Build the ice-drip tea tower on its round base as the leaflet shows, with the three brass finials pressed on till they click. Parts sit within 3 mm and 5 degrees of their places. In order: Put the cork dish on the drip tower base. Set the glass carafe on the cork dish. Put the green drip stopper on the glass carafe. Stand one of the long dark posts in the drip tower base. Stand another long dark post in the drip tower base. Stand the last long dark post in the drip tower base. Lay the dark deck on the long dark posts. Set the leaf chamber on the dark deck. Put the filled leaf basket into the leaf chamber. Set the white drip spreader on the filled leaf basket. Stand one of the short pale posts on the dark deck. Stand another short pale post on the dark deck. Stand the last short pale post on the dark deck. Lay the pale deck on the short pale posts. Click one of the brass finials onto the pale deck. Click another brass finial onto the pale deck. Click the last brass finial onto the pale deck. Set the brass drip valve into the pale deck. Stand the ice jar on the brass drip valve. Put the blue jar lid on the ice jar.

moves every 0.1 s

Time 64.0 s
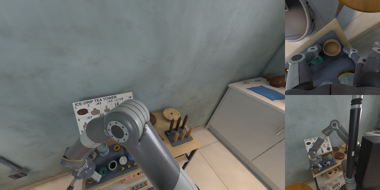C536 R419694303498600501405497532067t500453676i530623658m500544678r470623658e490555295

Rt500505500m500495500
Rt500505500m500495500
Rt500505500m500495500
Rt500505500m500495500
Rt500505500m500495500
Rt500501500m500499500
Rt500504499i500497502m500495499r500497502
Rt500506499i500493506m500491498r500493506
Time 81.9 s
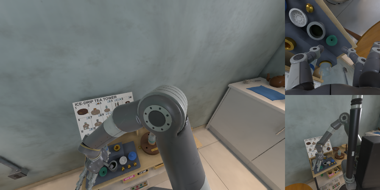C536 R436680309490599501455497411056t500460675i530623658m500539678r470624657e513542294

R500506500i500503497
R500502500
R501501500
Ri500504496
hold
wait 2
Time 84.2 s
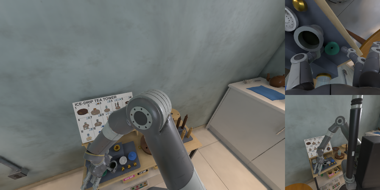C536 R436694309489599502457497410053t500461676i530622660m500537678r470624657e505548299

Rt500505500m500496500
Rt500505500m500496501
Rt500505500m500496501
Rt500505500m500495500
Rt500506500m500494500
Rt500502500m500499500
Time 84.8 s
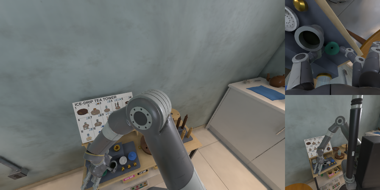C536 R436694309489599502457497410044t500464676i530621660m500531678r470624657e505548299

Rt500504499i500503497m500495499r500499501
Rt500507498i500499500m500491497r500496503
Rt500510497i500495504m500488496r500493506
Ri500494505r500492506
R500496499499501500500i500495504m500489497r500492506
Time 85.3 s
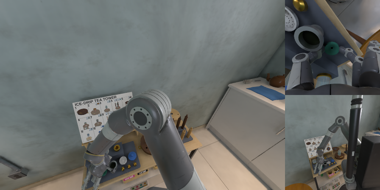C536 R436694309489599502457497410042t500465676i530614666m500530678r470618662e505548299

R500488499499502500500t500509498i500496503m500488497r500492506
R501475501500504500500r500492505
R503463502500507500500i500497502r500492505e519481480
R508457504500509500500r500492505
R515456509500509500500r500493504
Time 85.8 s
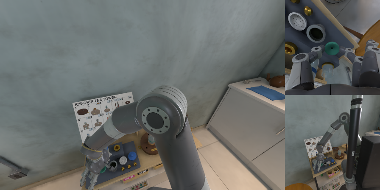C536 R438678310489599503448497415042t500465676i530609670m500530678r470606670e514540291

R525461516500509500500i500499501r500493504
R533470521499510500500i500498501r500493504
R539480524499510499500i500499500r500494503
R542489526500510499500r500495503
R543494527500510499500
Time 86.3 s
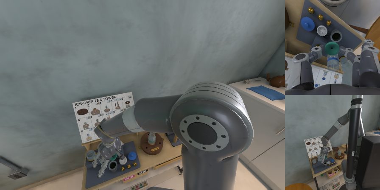C536 R456664321490599505433497426042t500465676i530602674m500530678r470596675e529532279

R544495527500510499500
R544495527500510500500
R544495526500509500500
R544496526500510499500
R543496527500510499500
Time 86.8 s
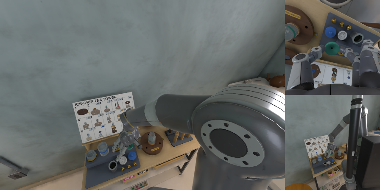C536 R481661336490599506420496440042t500465676i530602674m500530678r470595676e536530273

R543496527500510499500
R544495527500510499500
R544495526500509499500
R543495526500510499500
R542496526501510500500
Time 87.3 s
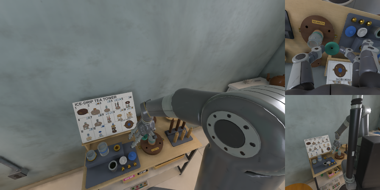C536 R505658351492599507410496456042t500465676i530602674m500530678r470595676e540529273

R539497524501509500500
R530501517500507499500
R516508510500505499500
R506510504
R501506500
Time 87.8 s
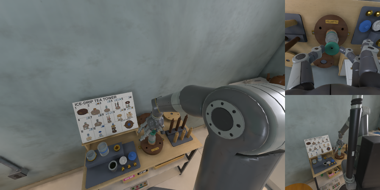C536 R519660359493599508406496467042t500465676i530602674m500530678r470595676e543531278

hold
R500501500
hold
hold
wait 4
R499503499
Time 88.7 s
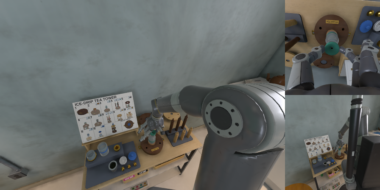C536 R519661359493599509406497467042t500465676i530602674m500530678r470595676e543531278

R499507499
R499508500
R500506500
R500505500
R500505500
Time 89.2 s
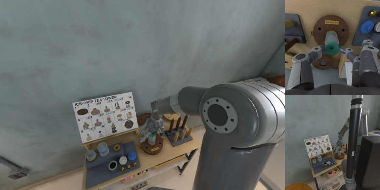C536 R518665359494599509406497467042t500465676i530602674m500530678r470595676e543531281

R500504500
R500503500
hold
hold
Rt500506499i500505497m500491498
R500500499t500502500i500502499m500497500
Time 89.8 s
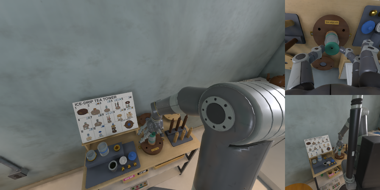C536 R518666359493599509406497467042t500465676i530602674m500530678r470595676e543532282

Rt500499500i500501500m500501500
R500500500t500498500i500499500m500502500
Rt500497500m500503500
Rt500496500i500497502m500504500
Rt500493500i500510494m500508500r500514492
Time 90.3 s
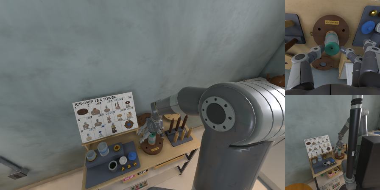C536 R518666359493599509406497467048t500462676i530602674m500533678r470595676e543532282

Rt500496500i500515490r500520488
Ri500515489r500520487
Ri500508494r500514490
Ri500505496r500510493
R500499500i500505496r500507495
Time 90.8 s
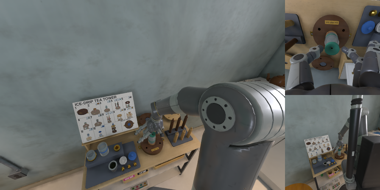C536 R518666359493599509406497467059t500458676i530615666m500540678r470620661e543532282

R500497500i500505496r500504496
R501490500499502500500i500505496r500502498
R503482501499505500500i500505496
R510473506499508500500i500505496
R519467511498510500500i500505495
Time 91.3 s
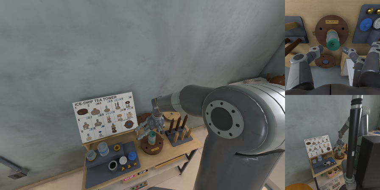C536 R520658360494599508404496474059t500458676i530620661m500540678r470625657e543530277

R530470516497511500500i500504496
R538476520497512500500i500505496
R542481523497512500500
R542482523497512500500i500504496
R542482522497512500500i500501499
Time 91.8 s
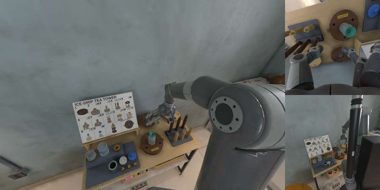C536 R541644371495600504400495496059t500458676i530625657m500540678r470624657e547531279

R542482522498512499500
R540488521498512500500
R534496519498511500500
R521505512498507500500
R509510504499504500500
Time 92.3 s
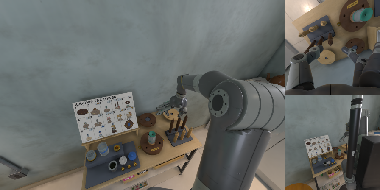C536 R560640381495600501402495517059t500458676i530625657m500540678r470624657e553535289

R502508501
R500504500500501499500
R499502500
hold
hold
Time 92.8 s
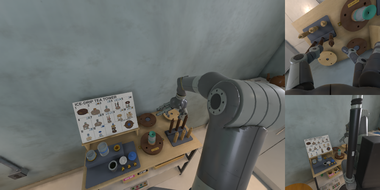C536 R560643381495600500402495519059t500458676i530625657m500540678r470624657e553536290

hold
hold
R501505501t500508500m500491500
R501511501t500502500m500497500
R501517501t500506499i500496503m500490498r500497503
R500520500t500505500i500499500m500494500r500501500
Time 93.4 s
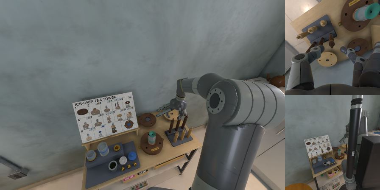C536 R560647382495600500402495519049t500462676i530624658m500534678r470624657e554536292

R500521500i500501499
R500520500t500504501m500497501r500501499
R500516500t500501500m500498500
R500510500t500506498i500497503m500490497r500499501
R500505499t500503500i500500501m500499500r500501499
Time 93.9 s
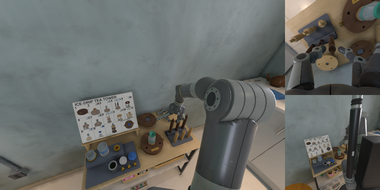C536 R560656382495600500402495519036t500468676i530624657m500527678r470623658e555539296

R500503499t500504499i500499501m500495499r500500499
Rt500500501i500501499m500504501r500502498
Rr500504497
Ri500503497r500503497
Rr500502498
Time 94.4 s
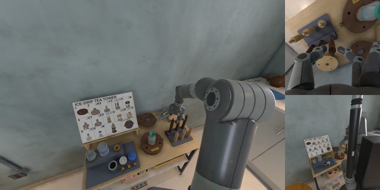C536 R560657382495600501402495519034t500470676i530622659m500527678r470624658e555539296

Rt500504500m500496500r500501499
Rt500505500
Rt500505500i500503497m500496500
Rt500505500m500496500
Rt500505500m500496500
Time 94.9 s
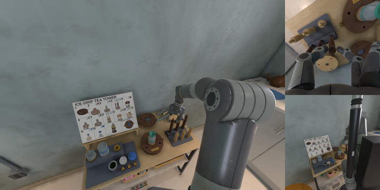C536 R560657382495600501402495519025t500475676i530621660m500523678r470624657e555539296

Rt500505500m500496500
Rt500501500m500500501
Rt500504498i500502498m500493497r500498502
Rt500509496i500498501m500484494r500493506
Rt500513495i500495504m500479491
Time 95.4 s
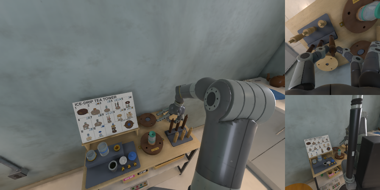C536 R560657382495600501402495519019t500478675i530617663m500520677r470621661e555539296

R500499500i500493505r500492506
R500491500i500495504r500492506
R499481500i500497502m500481493r500492506
R494470499500496500500i500499500r500492505
R487465498500491500500r500492505
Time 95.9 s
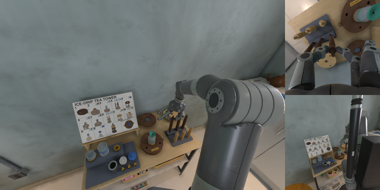C536 R558647381495600501401495514018t500478675i530605672m500520677r470608669e554537293

R471474496500488500500r500492505
R457486494500487500500r500492505
R448495493500487500500
R447500492499487500500
R448502492499486501500
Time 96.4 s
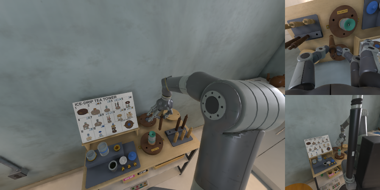C536 R533642378496600499401495489018t500478675i530602674m500520677r470600675e548534288

R449503493500486501500
R453508493500487500500
R460515494500489500500
R477518497500492501500
R493515499500495501500
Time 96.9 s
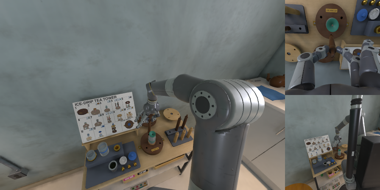C536 R514649375496600498405495469018t500478675i530602674m500520677r470599675e543535291

R499509500
R500505500
hold
hold
hold
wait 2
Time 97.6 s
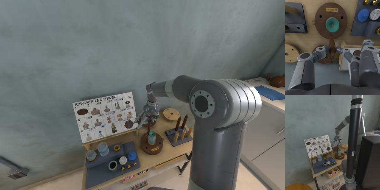C536 R513651375495600498405495468018t500478675i530602674m500520677r470599675e544536293

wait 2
R500503500
R501506500
R501507500
R500506500
R500505499
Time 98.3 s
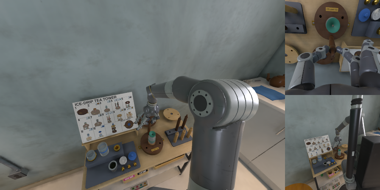C536 R514654375495600498405495468018t500478675i530602674m500520677r470599675e544537294

R500506499
R500507500
R500508500
R500506500
R501503500
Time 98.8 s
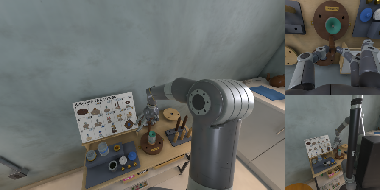C536 R514657375495600498405495468018t500478675i530602674m500520677r470599675e544537296

R501501500
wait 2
Rt500506498i500503498m500490497
R500500500t500501500i500501500m500499500
Rt500498500m500501500
Rt500497500m500502500
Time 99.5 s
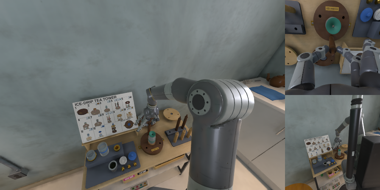C536 R514657375495600498405495468022t500477676i530602674m500522678r470599675e544537296

Rt500496500m500503500
Rt500494500i500506496m500506500r500507496
Ri500513491r500514491
Rt500496500i500516488r500519487
Ri500514489
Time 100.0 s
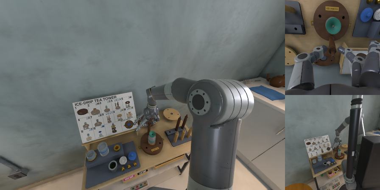C536 R514658375495600498405495468034t500471676i530616664m500527678r470615665e544537296

Ri500510492r500512491
R500499500i500506495r500507494
hold
R500494500r500502498
R500487500500502500500i500502498
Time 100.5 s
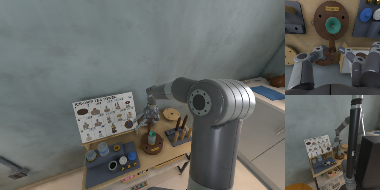C536 R514656375495600498405495468035t500470676i530622660m500528678r470624658e544537295

R501476500500504500500r500501499
R504465500500506500500i500504497
R511460502500508500500
R522461504500509500500i500502498
R533470506499509500500
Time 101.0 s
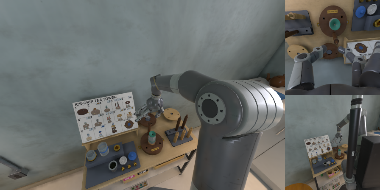C536 R521636376495600500402495482035t500470676i530625657m500528678r470624657e544533286

R542482508499509500500
R547494509499509500500
R548503509499509500500
R548506509500509499500
R549507509500509499500
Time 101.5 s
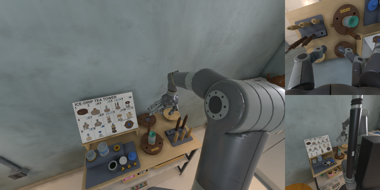C536 R547635381495600500400495499035t500470676i530625657m500528678r470624657e549534287

R549508509500509500500
R548508509500509500500
R546508508500509499500
R543506508501508499500
R534507506501506500500
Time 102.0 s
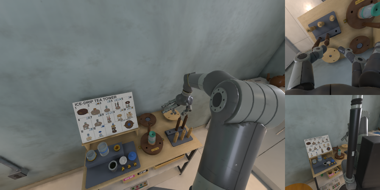C536 R572639386495600501401495516035t500470676i530625657m500528678r470624657e557537293

R519509503500504500500
R507509501500503499500
R501505501
R500502500
R500501500
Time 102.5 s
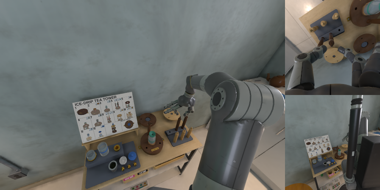C536 R576642386495600501402495519035t500470676i530625657m500528678r470624657e559539295

R500501500
hold
hold
hold
R500508500
R500517501
